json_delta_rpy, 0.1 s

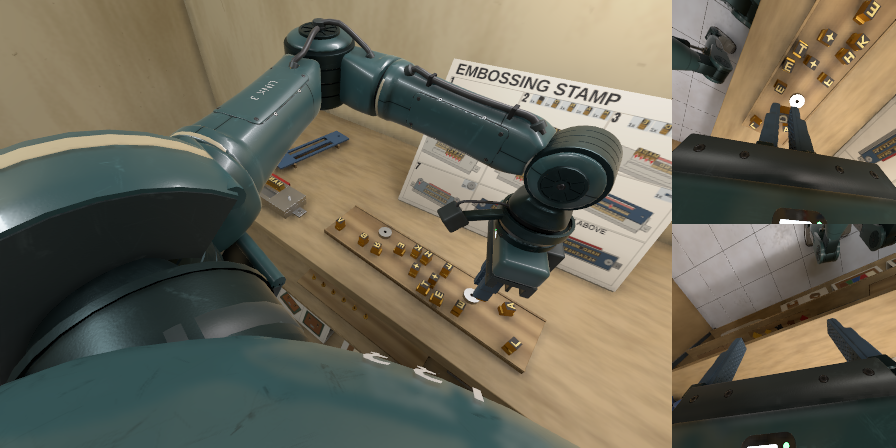R 260 -404 257, 0 0 -100, 0 100 0, 110. L 384 81 82, 0 0 -100, 89 46 0, 13. Base. Head 49 47. Camera 81 60 441, 45 52 -73, 76 -65 0

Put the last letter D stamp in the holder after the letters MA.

{"left": {"position": {"x": -4.6, "y": 25.8, "z": 0.2}, "rotation": {"roll": 0.0, "pitch": -0.1, "yaw": -1.0}, "grip": 0.00}}
